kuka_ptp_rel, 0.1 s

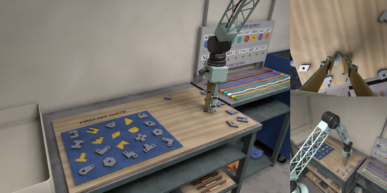R joints 101 43 106 0 30 -76, -119 -739 902, 0 0 -100, -43 -90 0, 34. Torso joints 154. Base. Camera 714 -21 1485, -45 -77 -45, -86 51 0

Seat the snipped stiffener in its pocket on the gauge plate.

PTP_REL {A1 0.00, A2 -0.23, A3 -0.01, A4 0.00, A5 0.23, A6 0.00}
GRIP(26.5)
